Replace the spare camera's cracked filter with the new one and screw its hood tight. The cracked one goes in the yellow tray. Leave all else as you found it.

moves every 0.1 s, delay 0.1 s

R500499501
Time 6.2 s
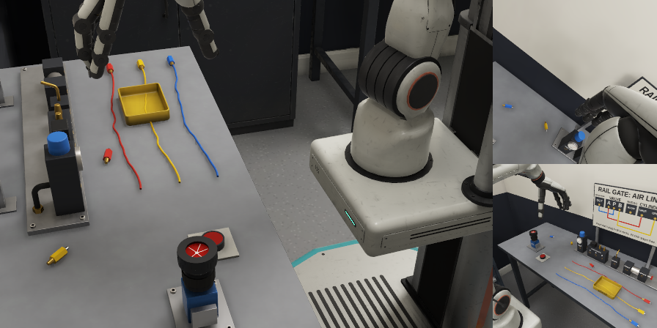C536 R466617476501600501405501470136t521485675i530648677m506649678r482650673l460647646e581572546

hold
Ri501500500m501500500r500485502l500497502
Ri503500500m502500500r501441491l502469509
Rm503500500r502417458l509424494
Ri502501500r503434425l510416453
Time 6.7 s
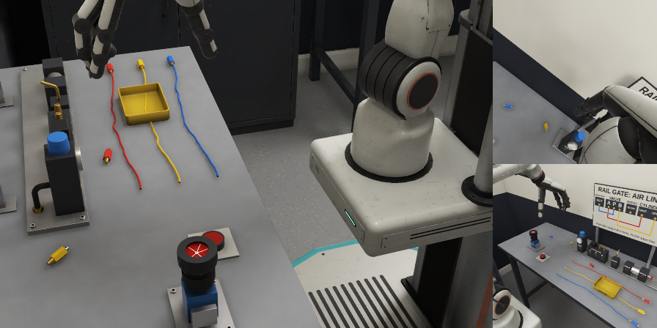C536 R466617476501600501405501470136t521485675i532648677m507649678r483603668l462623654e581572546

Rr502473438l506450436
Rr501496470l501489454
Rl500502481
Ri501499500r500500497l501501494
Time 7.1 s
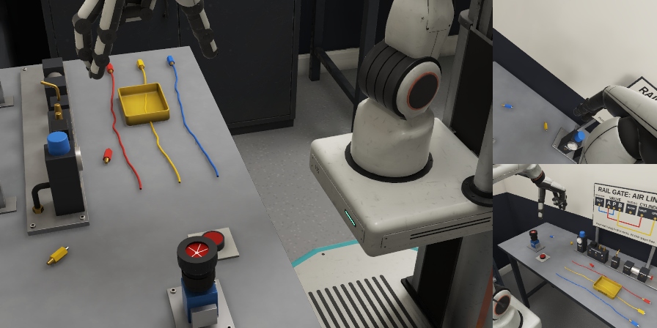C536 R466617476500600501405501470136t521484675i533648677m509649678r485557596l469554590e581572546

R502503496500505500500t500506502i501494501m500494500l501501496
R504508489499513500500t500511501i500490500m500488500
R505511484499517501500t500511501i500494499m500488500
R506512482500518500500t500511500i500496498m500488500
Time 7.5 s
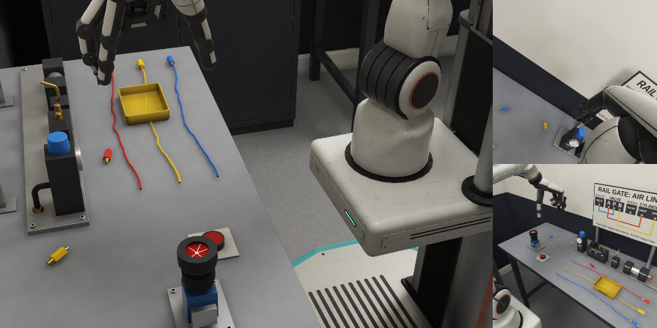C536 R467620473500600500402500482123t522493677i533636680m509640678r485557594l470555585e580572546

R506513481500518500500t500511500i500493499m500488500
R506513481500518500500t500511500i500489500m500488500
R506513482500518499500t500511500i500489500m500488500
R506513482501518499500t500511500i500488500m500488500
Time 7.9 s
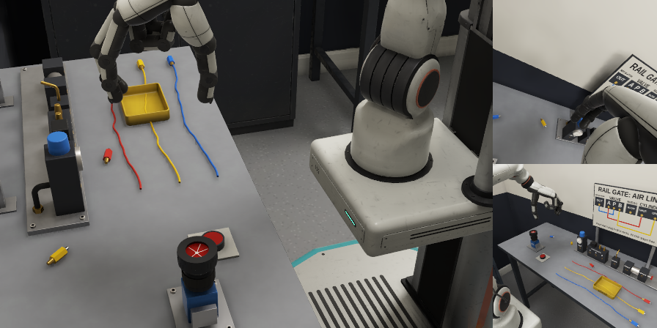C536 R470626463499600499401499515093t522509677i533624678m509622678r486557594l470555585e572571542

R506514481501517499500t500510500i500489500m500488500
R506514481500517499500t500509500i500489500m500495500
R506514482500518499500t500508500i500495500m500495500
R506514482500518499500t500502500i500496500
